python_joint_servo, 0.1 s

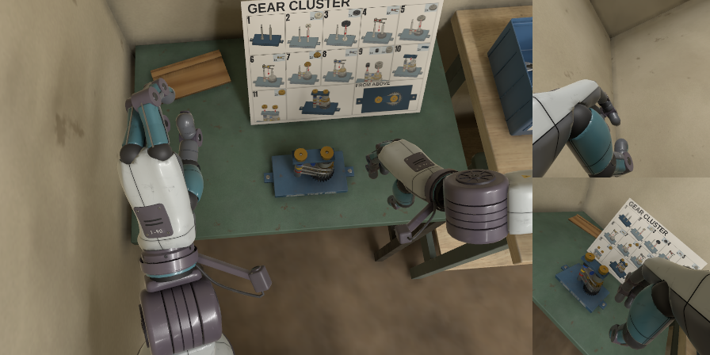R joints 97 53 -108 128 41 -69 84, 566 -133 1035, 0 0 -100, 100 8 0, 41, tips 21 27 154, 34 89 155, 9 89 155. L joints 23 15 -2 135 1 -34 34, 643 194 1386, 95 -28 -15, -22 -23 -95, 14, tips 24 -34 133, 26 -83 135, 9 -54 93. Torso joints 568. Camera 369 153 1849, 32 -8 -95, -26 -97 -1
right.servo_j([1.694, 0.919, -1.882, 2.238, 0.709, -1.196, 1.474])
right.gripper.move(0.041)
right.move_thumb(0.021, 0.027, 0.154)
right.move_index(0.034, 0.089, 0.155)
right.move_middle(0.009, 0.089, 0.155)
left.servo_j([0.404, 0.263, -0.030, 2.359, 0.014, -0.587, 0.601])
left.gripper.move(0.014)
left.move_thumb(0.024, -0.034, 0.133)
left.move_index(0.026, -0.083, 0.135)
left.move_middle(0.009, -0.054, 0.093)
torso.move(0.568)

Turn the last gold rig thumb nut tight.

right.servo_j([1.704, 0.984, -1.893, 2.260, 0.732, -1.107, 1.356])
right.move_thumb(0.021, 0.027, 0.153)
left.servo_j([0.405, 0.263, -0.029, 2.357, 0.013, -0.587, 0.601])
left.move_index(0.026, -0.082, 0.135)
